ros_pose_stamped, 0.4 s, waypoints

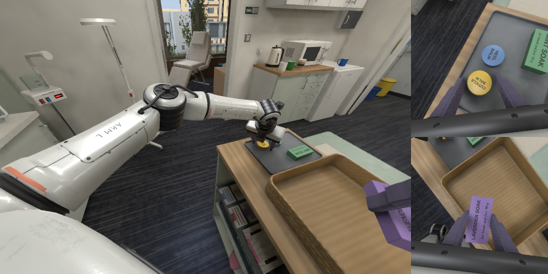R 366 -200 223, 26 0 -96, 0 -100 0, 47. L 692 2 21, 49 -11 -87, -21 -98 0, 70. Base. Head 26 39. Camera 147 37 449, 70 34 -63, 43 -90 0
right_pose: {position: {x: 0.3659, y: -0.2000, z: 0.2227}, orientation: {x: 0.991, y: 0.000, z: 0.133, w: 0.002}}
right_gripper: {position: 0.0474}
left_pose: {position: {x: 0.6920, y: 0.0024, z: 0.0213}, orientation: {x: 0.960, y: -0.104, z: 0.257, w: 0.028}}
left_gripper: {position: 0.0700}
base: {forward: 0.0000, left: 0.0000, turn_left: 0.000}
head: {pan: 0.449, tilt: 0.680}

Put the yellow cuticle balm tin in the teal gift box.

right_pose: {position: {x: 0.3659, y: -0.2000, z: 0.2230}, orientation: {x: 0.991, y: 0.000, z: 0.133, w: 0.002}}
right_gripper: {position: 0.0407}
left_pose: {position: {x: 0.6918, y: 0.0026, z: 0.0216}, orientation: {x: 0.960, y: -0.103, z: 0.257, w: 0.025}}
left_gripper: {position: 0.0440}
base: {forward: 0.0002, left: 0.0001, turn_left: 0.001}
head: {pan: 0.447, tilt: 0.679}
